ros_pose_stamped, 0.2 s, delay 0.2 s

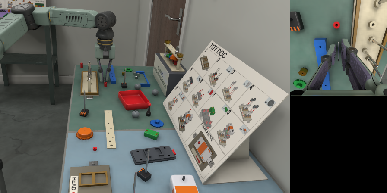R 570 312 24, 0 0 -100, -96 -28 -1, 12. Base. Camera 814 -733 497, -5 89 -46, 99 10 10
pose: {position: {x: 0.5701, y: 0.3122, z: 0.0236}, orientation: {x: -0.801, y: 0.599, z: -0.001, w: 0.003}}
gripper: {position: 0.0120}
base: {forward: 0.0000, left: 0.0000, turn_left: 0.000}

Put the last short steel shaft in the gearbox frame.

pose: {position: {x: 0.5700, y: 0.3125, z: 0.0168}, orientation: {x: -0.801, y: 0.599, z: 0.000, w: 0.002}}
gripper: {position: 0.0000}
